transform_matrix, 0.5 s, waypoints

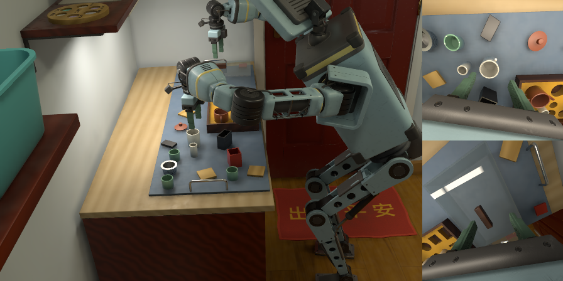R 585 -376 156, 0 -1 -100, -18 -98 1, 72. L 580 219 114, 0 -1 -100, -11 -99 1, 71. Base. Camera 204 1681 931, 18 -84 -52, -98 -17 -7
right matrix: 0.984 -0.178 -0.002 0.585 -0.178 -0.984 -0.008 -0.376 0.000 0.008 -1.000 0.156; gripper: 0.072
left matrix: 0.994 -0.109 -0.005 0.580 -0.109 -0.994 -0.005 0.219 -0.004 0.006 -1.000 0.114; gripper: 0.071
base: 0.000 0.000 0.000

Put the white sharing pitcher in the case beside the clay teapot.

right matrix: 0.984 -0.178 -0.003 0.585 -0.178 -0.984 -0.008 -0.376 -0.001 0.008 -1.000 0.155
left matrix: 0.993 -0.119 0.000 0.591 -0.119 -0.993 -0.001 0.231 0.000 0.001 -1.000 0.101
